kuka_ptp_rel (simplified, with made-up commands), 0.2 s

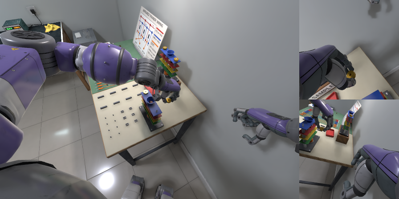R joints 26 93 -39 133 67 -32 28, 327 -247 203, -7 16 -98, 91 42 1, 30, tips 16 16 107, 16 78 108, 6 44 74, -10 40 66. L joints 89 40 -101 114 50 -44 38, 418 17 164, 2 0 -100, -63 77 -1, 17, tips 15 -29 124, 23 -61 125, 7 -61 125, -11 -42 56. Torso joints 523. Base. Camera 93 20 606, 56 16 -82, 27 -96 0

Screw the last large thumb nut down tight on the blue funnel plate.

R: GRIP(30.2)
L: PTP_REL {A1 3.65, A2 6.54, A3 -1.23, A4 7.93, A5 6.67, A6 0.89, A7 -8.58}
L: GRIP(2.3)
